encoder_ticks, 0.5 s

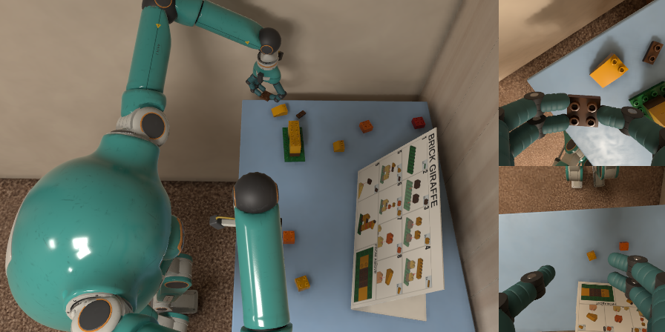R joints 128 52 -47 109 121 -115 7, 365 -75 354, 0 0 -100, 0 100 0, 55, tips 0 -37 145, 12 35 146, -12 35 146. L joints 73 118 -69 104 -71 66 -27, 381 540 83, -1 0 -100, 84 -55 -1, 25, tips 0 23 129, 12 -19 131, -12 -19 131. Torso joints 387. Base. Camera 377 -420 1253, -3 51 -86, 100 3 -2
3500,2643,1510,3287,3421,735,2125,55,0,-37,145,12,35,146,-12,35,146,2879,3386,1261,3237,1236,2804,1736,25,0,23,129,12,-19,131,-12,-19,131,387,0,0,2048

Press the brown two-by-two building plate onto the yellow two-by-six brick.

3500,2643,1510,3287,3421,735,2125,56,0,-38,145,12,36,146,-12,36,146,2921,3265,1362,3258,1164,2922,2114,10,0,4,117,12,-5,124,-12,-3,123,387,0,0,2048
